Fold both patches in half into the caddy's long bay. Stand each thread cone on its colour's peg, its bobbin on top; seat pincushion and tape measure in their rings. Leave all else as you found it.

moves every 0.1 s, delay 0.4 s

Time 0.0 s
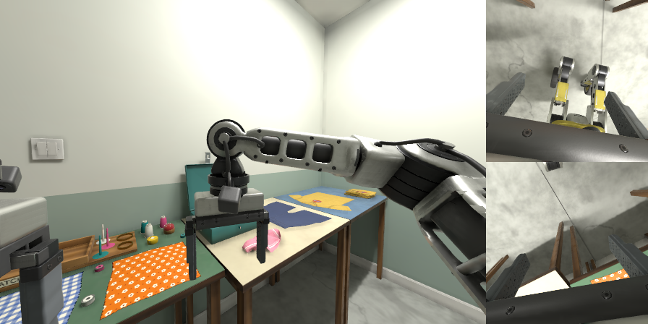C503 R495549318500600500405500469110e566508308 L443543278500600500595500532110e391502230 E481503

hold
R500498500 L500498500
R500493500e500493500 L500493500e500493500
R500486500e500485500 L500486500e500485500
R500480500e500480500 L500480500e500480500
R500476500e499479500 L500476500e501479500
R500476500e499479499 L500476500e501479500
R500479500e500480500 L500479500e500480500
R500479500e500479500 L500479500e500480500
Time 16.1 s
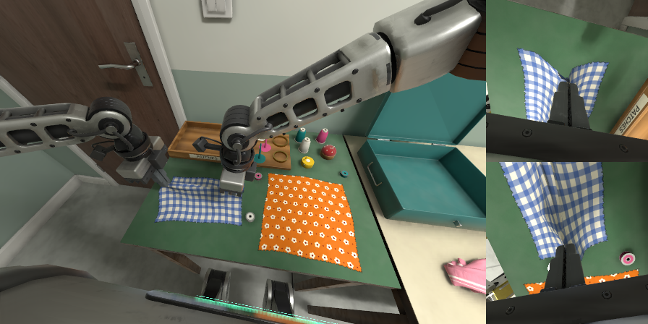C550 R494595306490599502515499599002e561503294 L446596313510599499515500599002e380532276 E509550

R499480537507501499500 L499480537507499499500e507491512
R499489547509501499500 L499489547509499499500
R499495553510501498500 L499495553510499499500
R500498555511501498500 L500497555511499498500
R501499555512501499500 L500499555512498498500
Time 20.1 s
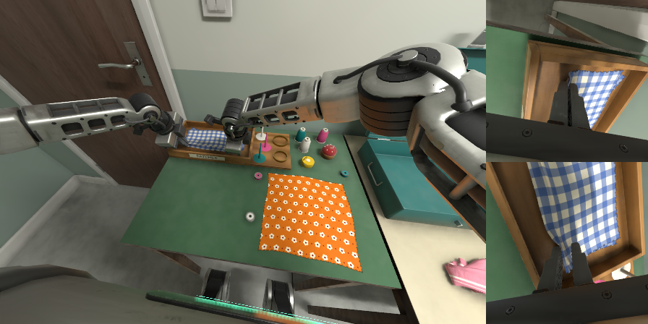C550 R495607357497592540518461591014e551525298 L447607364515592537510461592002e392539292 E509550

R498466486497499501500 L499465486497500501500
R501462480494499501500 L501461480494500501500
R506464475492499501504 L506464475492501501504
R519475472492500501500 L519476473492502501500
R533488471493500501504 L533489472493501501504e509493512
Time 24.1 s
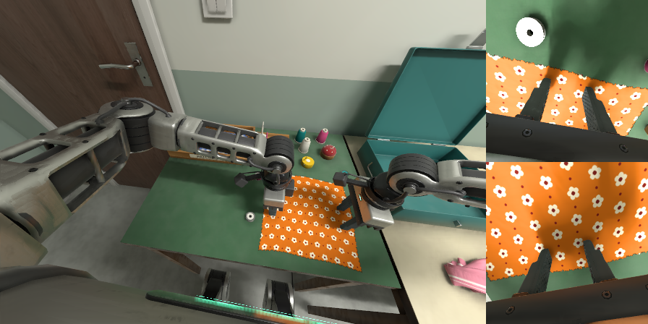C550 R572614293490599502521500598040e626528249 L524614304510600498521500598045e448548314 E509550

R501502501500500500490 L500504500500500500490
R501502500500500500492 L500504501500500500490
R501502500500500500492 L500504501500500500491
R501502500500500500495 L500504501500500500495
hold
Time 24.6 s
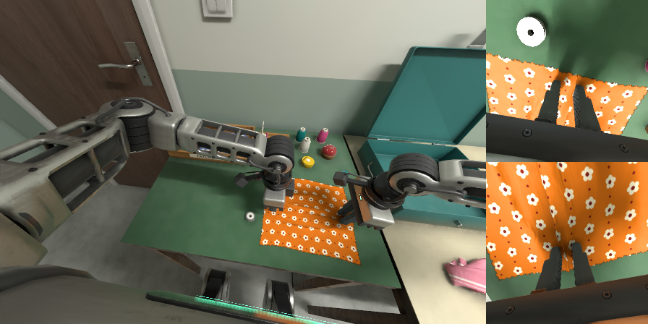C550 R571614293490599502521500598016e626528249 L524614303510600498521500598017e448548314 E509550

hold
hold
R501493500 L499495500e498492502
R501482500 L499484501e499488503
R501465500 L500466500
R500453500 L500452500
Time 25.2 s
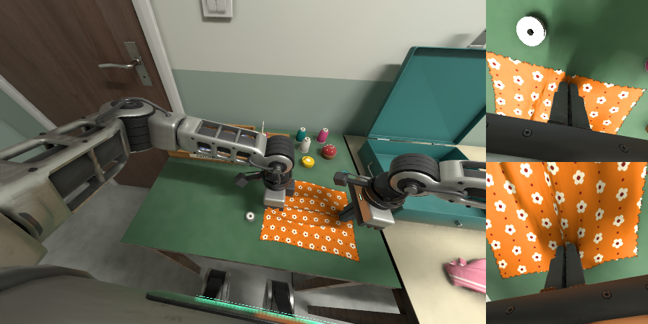C550 R571613293490599503521500598002e626528249 L524614303510600498521500598002e448548314 E509550

R500447500 L500446500
R500446500 L500446500
R500446500 L500446500
R499447500e498484498 L498447501
R494452503e496481505 L494453504
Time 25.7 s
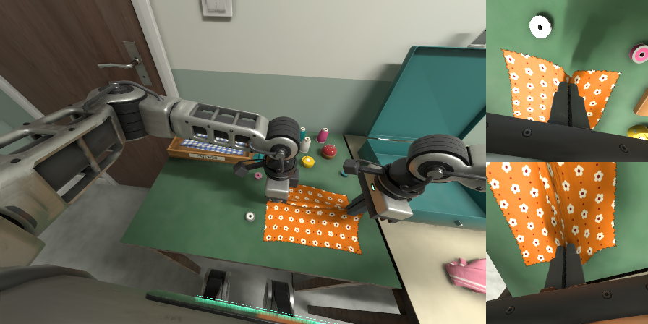C550 R572600293490599503521499598002e627525244 L524600303510599498521500598002e447540315 E509550

R488460508e493481514 L488460508501499500500
R478472516502500499500e489482525 L478472514502499500500
R469482522503499499500e484480533 L469482520503499500500
R461491527504499499500e478480540 L461492526504499499500
R457497530505500499500e473483543 L457497529504499499500
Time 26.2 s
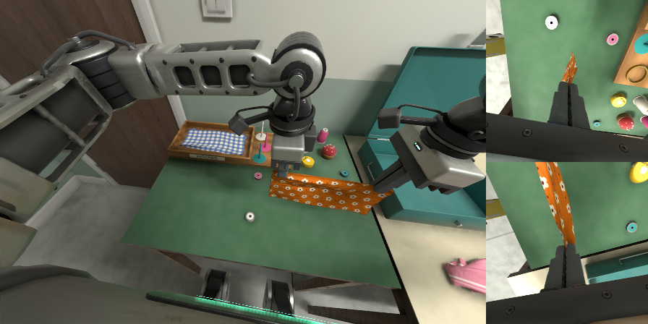C550 R570571294490599503521499598002e627517241 L523572304510599498521500598002e446525316 E509550

R455499531505500500500e469486542 L455499529504498499500
R455499532505499500500 L454499529505498500500
R455499532505499499500 L454499530505499500500
R455500532505500499500 L455499530504499500500
R455500532506500500500 L455499529504498500500
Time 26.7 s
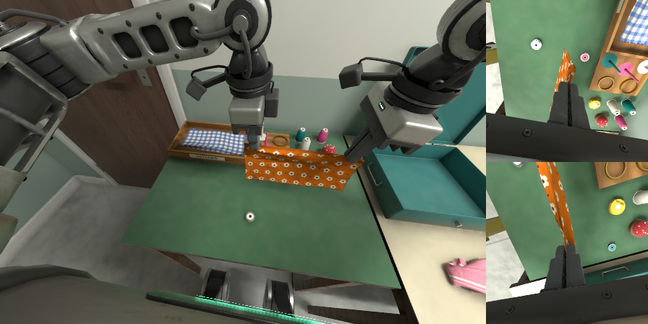C550 R553562306492599508520494598002e617506260 L505562316511599504519494598002e428522314 E509550

R455499532506499500500 L454499529505498500500
R455499532505499499500e454496524 L454499529505498499500
R455499532505499499500e454497520 L455499530505498499500
R456499533506499500500e453501518 L455499530505499500500
R458500533506500500500 L458499531505499500500
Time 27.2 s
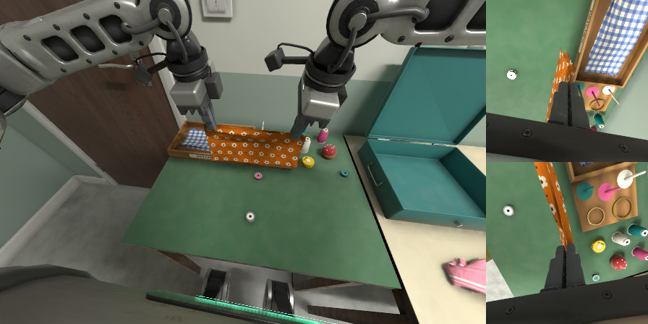C550 R528561323493598516519485597002e596502281 L480562332512598513516485598002e406524305 E509550

R465502536507500499500 L464501533506498500500
R473505539507500499500 L472504536507498499500
R484509542509500499500 L483508540509499499500
R493512545510500499500 L492511543510499499500
R502514549511501499500 L501514546511498499500
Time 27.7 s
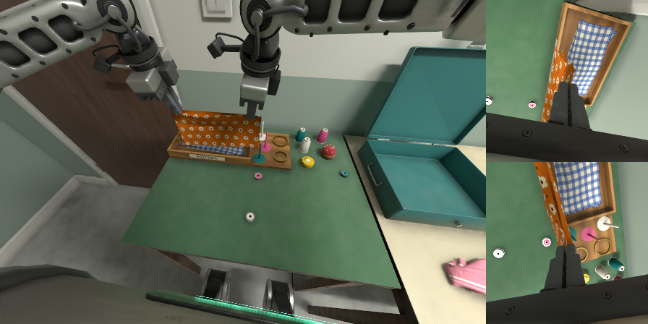C550 R506560339494597524517477596002e570502292 L458561347513597521513477596002e393526294 E509550

R507516551512501498500 L506516549511498499500e516507515
R509516551513501498500 L508516549511499499500e519506517
R509517549512501498500 L508516547512499498500e519507516
R508520540510501498500 L507518539510499498500e516512511
R507524529508501499500 L506523528507499499500e513511508
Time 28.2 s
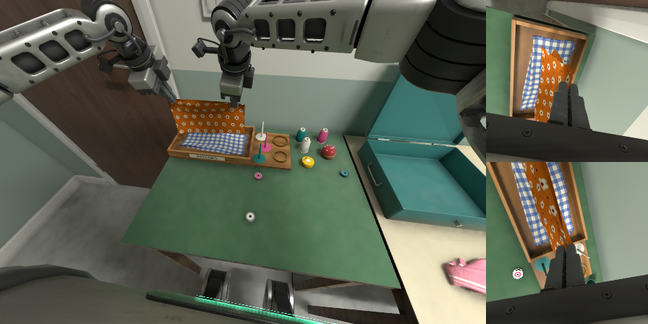C550 R496565364496592540518461591002e553509296 L447566371515591538509461591002e395530296 E509550

R505529516 L504529514e507512503
R503532504 L502531501
R501530492498500500500 L500529490499500500500
R499528483496500500500 L498528482497501500500
R498527478495499500500 L497527478495501500500
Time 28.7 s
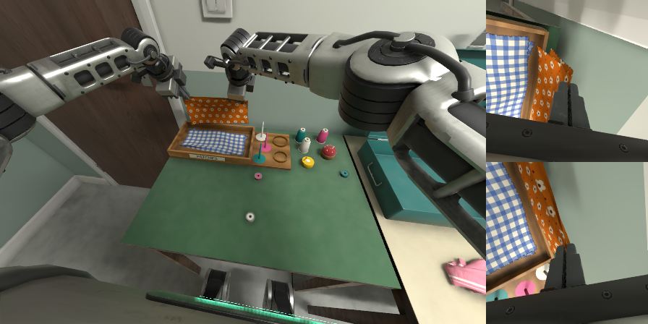C550 R499576386500583556518445582002e542523297 L451576393516583553507445583002e404534303 E509550

R497526476494499500500 L497525476494501501500
R497524475494500501500 L497523474494501501500
R497521473495500501500 L496521473495500501500
R497518471495499501500 L496518472495500501500
R496515470495500500500 L496516470495500500500
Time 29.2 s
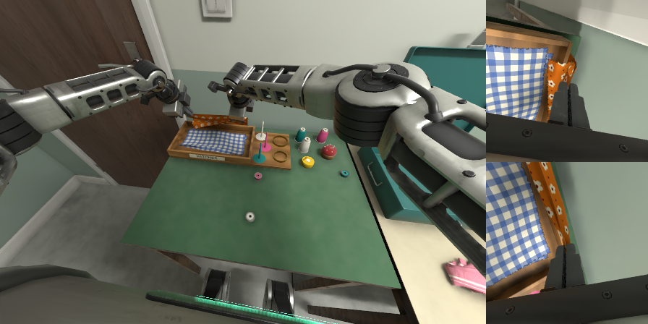C550 R499590382499584554518447583002e544529298 L450591389516584551507447585002e401540300 E509550

R496513469496500500500 L495513469496500500500
R496511470496500500500 L495511469496501501500
R497508477 L497508476497501501500
R498506485498500500500 L498506485498500500500
R499503492 L499503493
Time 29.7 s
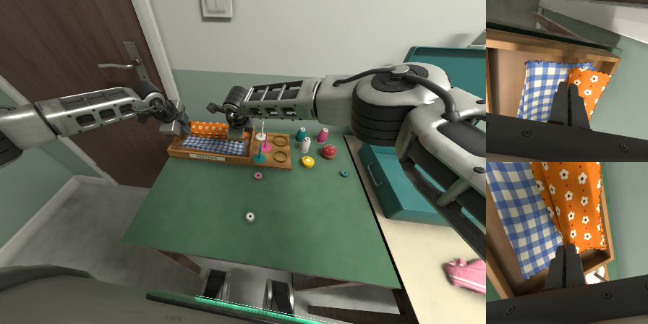C550 R497602367497589545517456588002e551529298 L448602374515589542509456589002e395542294 E509550

L500501498499500500500
L500500500
hold
R500500500500500500512 L500500500500500500512
hold
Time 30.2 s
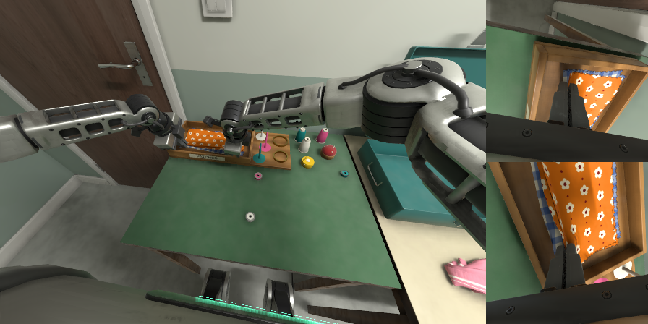C550 R495606355497591540518461590002e553528299 L446607362515591538510461591002e390542289 E509550

L500500500
hold
R500499500 L500499500
R499493498 L500494499
R499485495e504486499 L500487496
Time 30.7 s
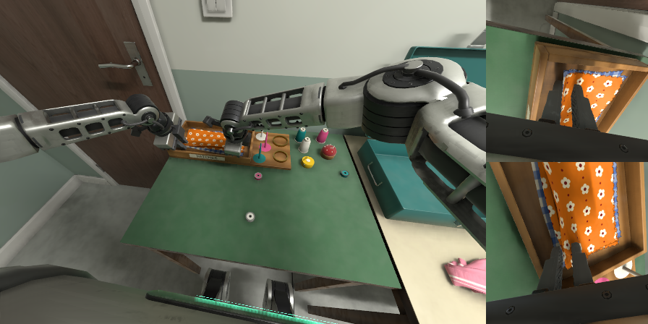C550 R495606355497591540518461590014e554528299 L446607362515592537510461592014e390542289 E509550

R499474490498500501500e507480499 L499477491499500500500
R499466486496500501500e509476498 L498468487497500500503
R502463484494500501500 L497463481495501501500
R507465485492502502505 L497463475492501501518
R522477495493506505500 L496470466490501501500
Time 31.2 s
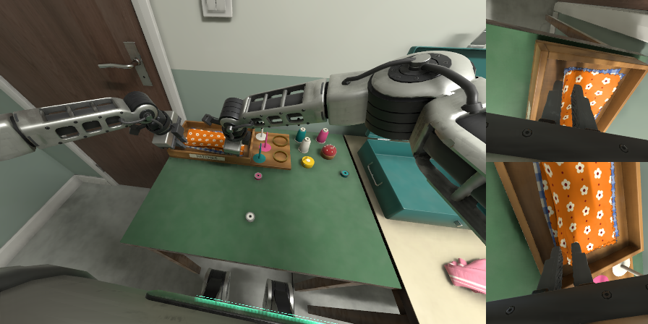C550 R495603354497591540518461590014e554525298 L446604361515592537510461592014e389541289 E509550

R537491506495510506504 L496478459490501502523
R546498513496513507500 L496484454490501502500
R548501516497514508504 L495487451490501501523
R549501517498514508500 L495489450490501501500
R549501517498514507504 L496489450490501501521
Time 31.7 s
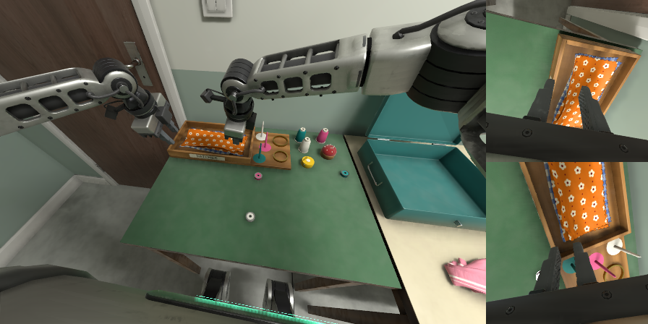C550 R499586347494595531523471593019e563514297 L445586349514595527511472595035e385534284 E509550

R549501517499513507500 L496489451490501501500
R549501517499513508504 L495490454491501502508
R549501517500513508500 L497492465493500501500
R549501518500513508504 L498495478495500500500
R549501518501513508500 L499498490
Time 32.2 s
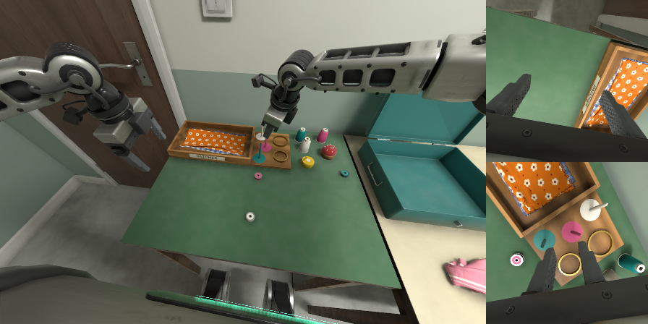C550 R525586355488595528549481585031e584517292 L442578322512599509514489598102e378531273 E509550

R549501518501513507505e516506490 L500499497
R549500518502513507500
R548500518502513507504
R548502518502512507500
R544505517503511506500 L500501500
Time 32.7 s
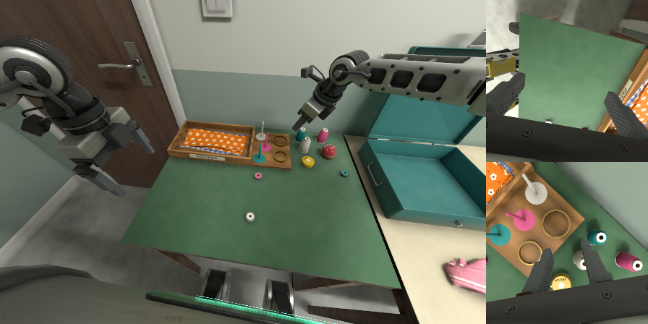C550 R549586364481593531569490572039e598523285 L440574307510599499515499599110e376529266 E509550

R529513510502508504500
R512519504
R502514502501501500500
hold
hold
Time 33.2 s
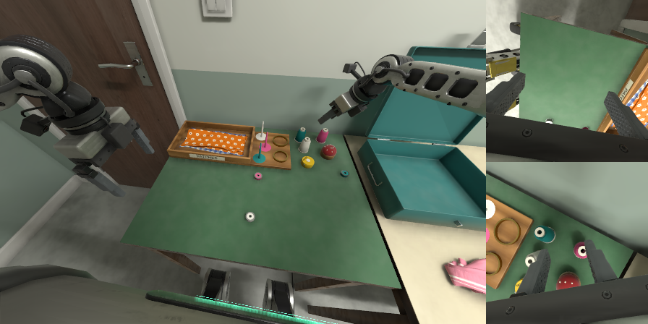C550 R576587373477589539585499553048e603528281 L440574306510599499515500599110e376529266 E509550

hold
R500506500
R500512499
R501520499
R501525499
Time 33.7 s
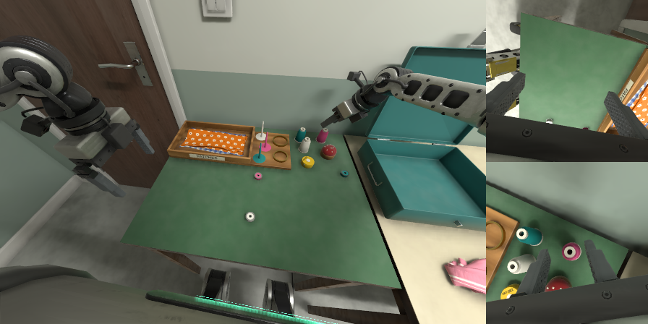C550 R581593375477588542588500548048e603531282 L440575306510599499515500599110e376529266 E509550

R500522499
R500514500
R500506500
hold
hold
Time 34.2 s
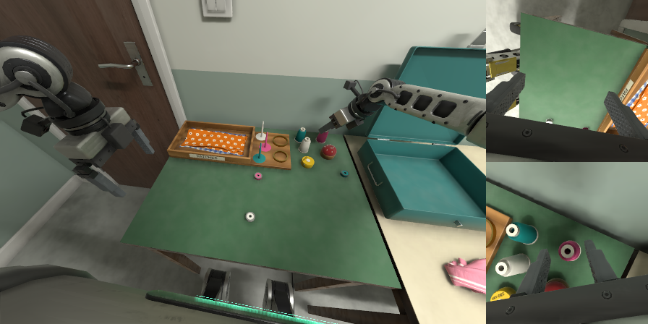C550 R582601375477588542587500548048e602535282 L440575306510599499515500599110e376529266 E509550

R500500500500500500476
hold
hold
hold
hold
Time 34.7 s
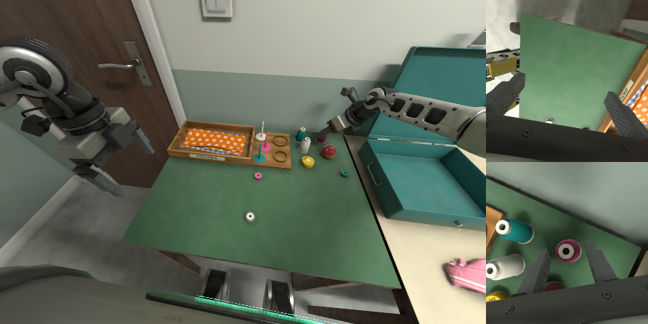C550 R582604375477588542588500548048e602538282 L440575306510599499515500599110e376529266 E509550

hold
R500492500
R500482500
R501467500
R500456500
R496452499
R491457498500499500500
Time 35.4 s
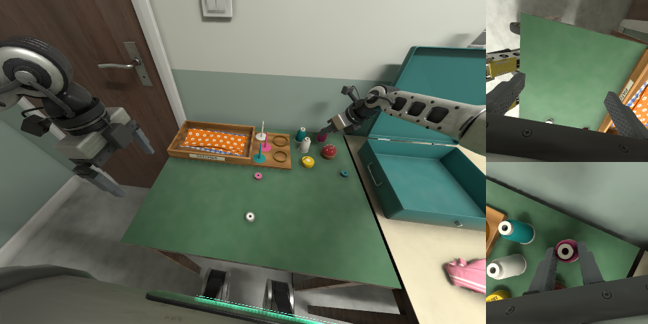C550 R582602375477588542588500548028e602537282 L440575306510599499515500599110e376529266 E509550

R480469496500498500500e500480499
R467481493499498500500
R457491491499497500500
R451498489500497500500
R449500489500497500500
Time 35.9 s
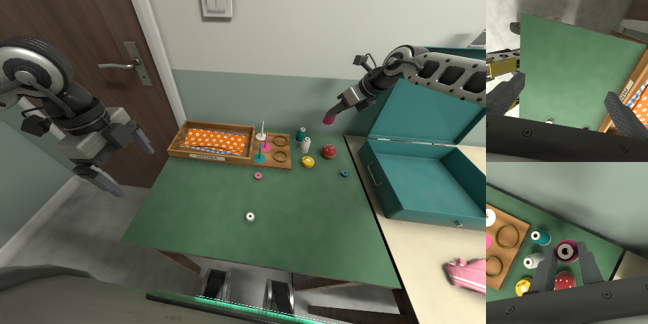C550 R580581374477588542587500549028e605526280 L440575306510599499515500599110e376529266 E509550

R448500488500496500500
R449500489500496501500
R449500489500497501500
R449500488500497500500
R451501489500497500500e477491512
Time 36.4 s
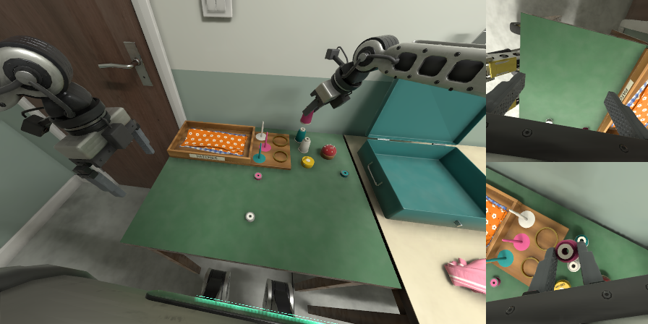C550 R557576369475588540585500553028e601520282 L440575306510599499515500599110e376529266 E509550

R464506492500497500500e482496509
R478511495
R491509498
hold
R500499500
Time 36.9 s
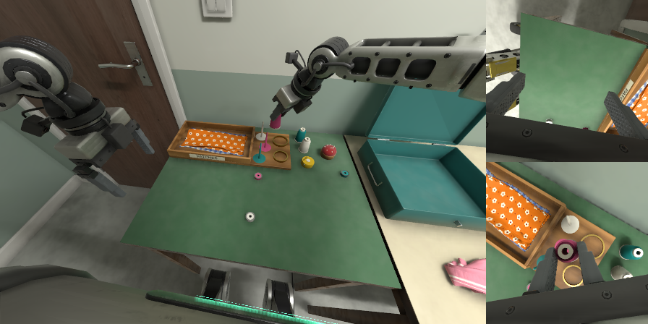C550 R527577363472588539581500559028e591517289 L440575306510599499515500599110e376529266 E509550

hold
R500501500
R500503500
R500506499
R500509499
R500511500
R500516500
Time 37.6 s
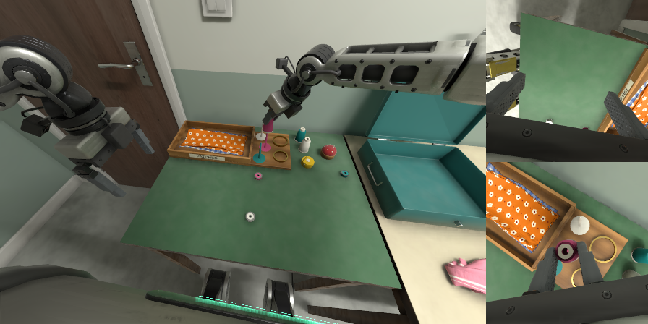C550 R523580362471588538580500560028e588518290 L440574306510599499515500599110e376529266 E509550

R500522500
R500527500
R500528500
R500525500
R500521500
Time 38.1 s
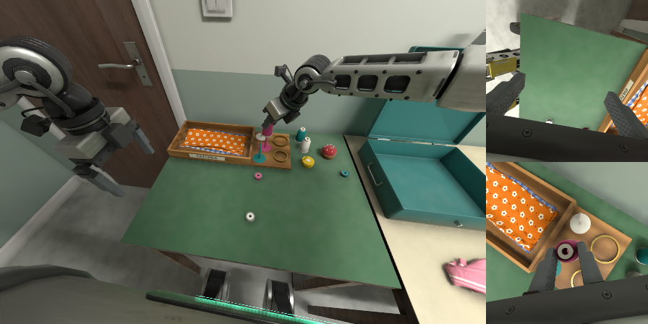C550 R523585362471588538580500560028e588520291 L440574306510599499515500599110e376529266 E509550

R501514500
R500508500
R500503500
hold
hold
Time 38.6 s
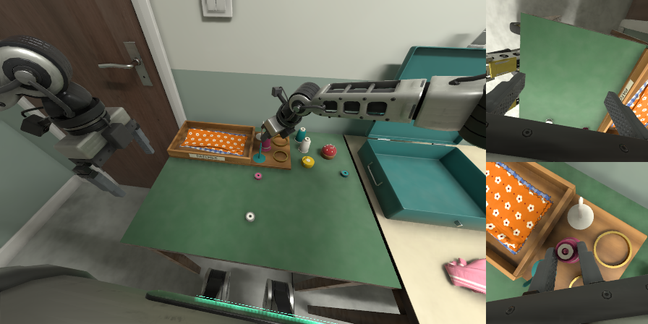C550 R523598362472588538580500560028e586528292 L440574306510599499515500599110e376529266 E509550

R500501500500500500513
hold
R500501500
R500499500
R500493500
R500484500
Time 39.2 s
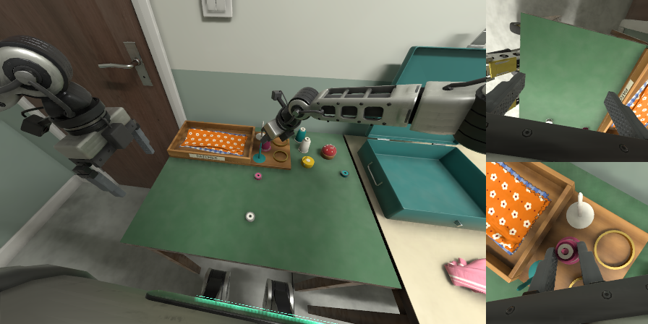C550 R523601362471588539580500559028e586529292 L440574306510599499515500599110e376529266 E509550

R500472500
R502464500
R511467500500499500500
R522478500500497500503
R535491500500496500500e523497487
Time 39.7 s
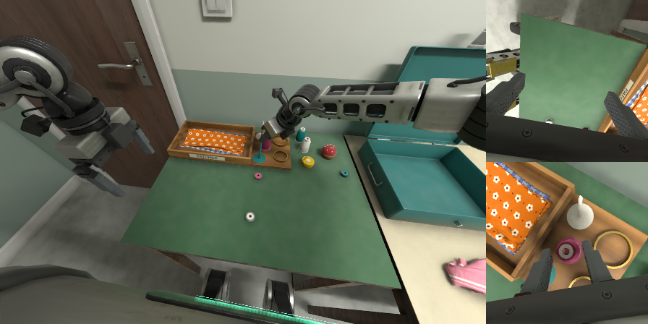C550 R523598362471588539580500560041e587527292 L440574306510599499515500599110e376529266 E509550

R544500500500496500500e526501484
R549504500499495500500
R549505500499495500503
R547506500500495500500
R542509500500496500500
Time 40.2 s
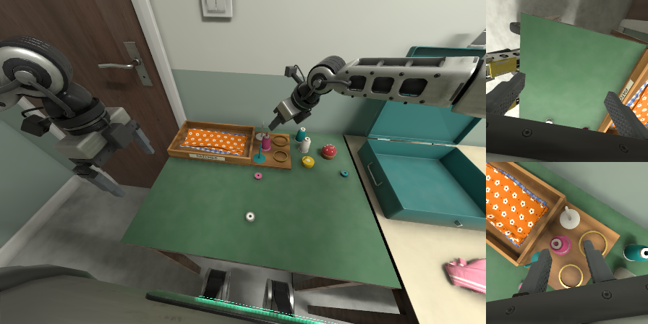C550 R532584362470588538578500562044e595521287 L440575306510599499515500599110e376529266 E509550

R527515500
R511520500500499499500
R502514500
hold
R500500500
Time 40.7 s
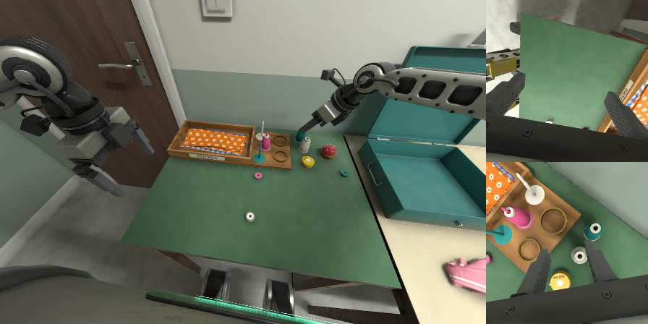C550 R558587362467588535573500569047e607526279 L440574306510599499515500599110e376529266 E509550

hold
hold
R500505500
R500511500
R500520500
R500525501
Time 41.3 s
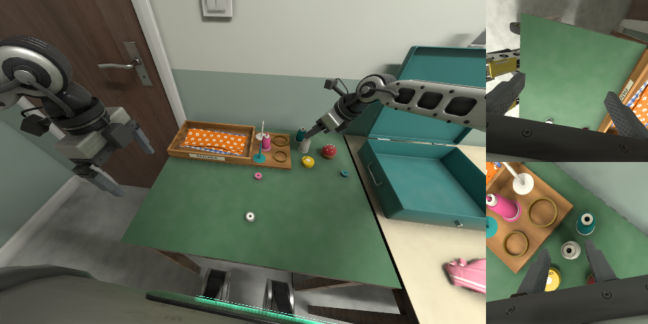C550 R561593362467588534572500569047e607529278 L440574306510599499515500599110e376529266 E509550

R500522501
R500514500
R500506499
R500502500
hold
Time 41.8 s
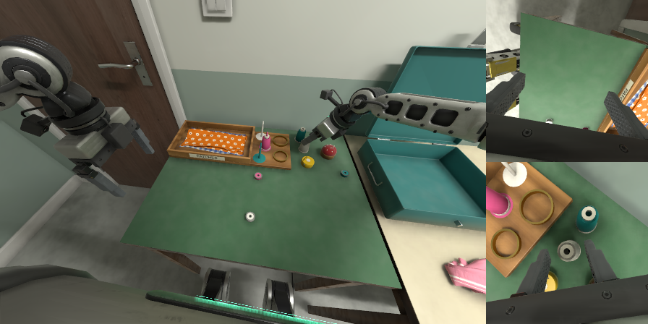C550 R561601362467588534572500570047e606533279 L440574306510599499515500599110e376529266 E509550

R500500500500500501476
hold
R501500500500500500500
hold
hold
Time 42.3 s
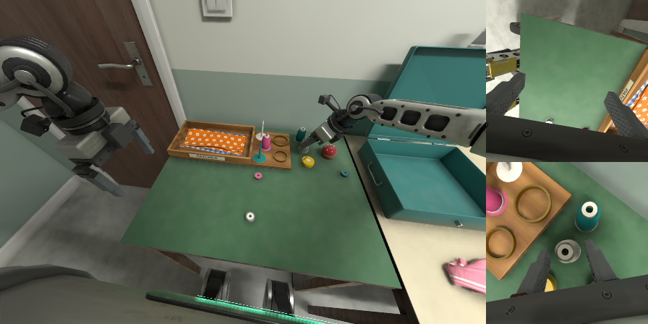C550 R561604362467588534572500569047e605535279 L440574306510599499515500599110e376529266 E509550

hold
R500492500
R500483500
R500469500
R499459500e504478498
R497455501e502477498
R495458502e499479500
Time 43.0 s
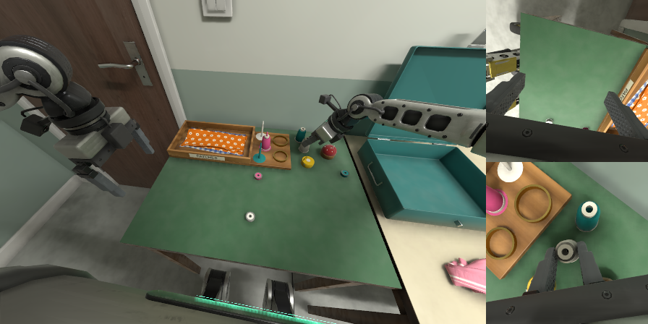C550 R561603362467588534572500569028e606534279 L440574306510599499515500599110e376529266 E509550

R485467505
R475477509
R464489514
R458496517
R454500518
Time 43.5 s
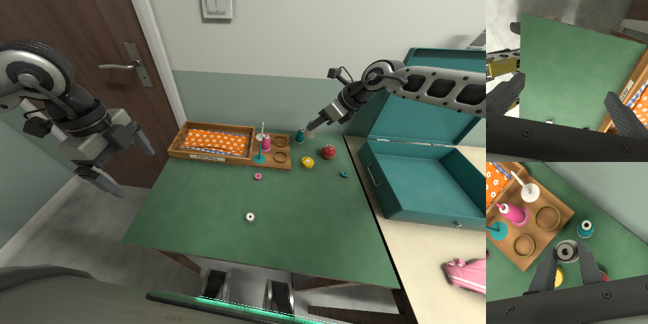C550 R560583362467588535572500569028e607525278 L440575306510599499515500599110e376529266 E509550

R454500518
R454500518
R456501517
R468506512
R482511507
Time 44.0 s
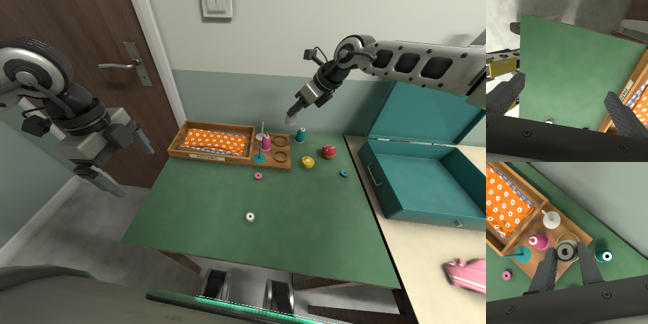C550 R540577370467588534572500570028e593522288 L440575306510599499515500599110e376529266 E509550

R494508503
hold
hold
hold
R500500500
